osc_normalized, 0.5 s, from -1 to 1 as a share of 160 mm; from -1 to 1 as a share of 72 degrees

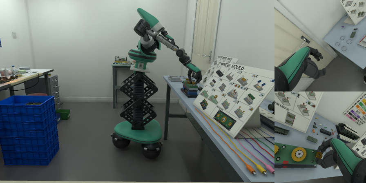R 335 -614 907, 0 7 -100, 93 -37 -2, 20, tips 15 29 125, 24 63 126, 6 65 125, -10 43 56, -22 42 51. L 335 347 1124, 1 0 -100, -96 26 -1, 36, tips 15 -21 124, 24 -72 125, 6 -73 126, -10 -40 66, -21 -39 60. Base. Camera -78 -1841 1164, 2 97 -26, 100 -1 2

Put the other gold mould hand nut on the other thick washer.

[0.002, -0.001, 0.000, 0.001, -0.003, -0.258, 0.89, 0.000, 0.000, 0.000, 0.000, 0.000, 0.000, 0.000, 0.000, 0.000, 0.000, 0.000, 0.000, 0.000, 0.000, 0.000, 0.000, 0.000, 0.000, 0.000, 0.000, 0.000, 0.25, 0.000, 0.000, 0.000, 0.000, 0.000, 0.000, 0.000, 0.000, 0.000, 0.000, 0.000, 0.000, 0.000, 0.000, 0.000, 0.000, 0.000, 0.000]
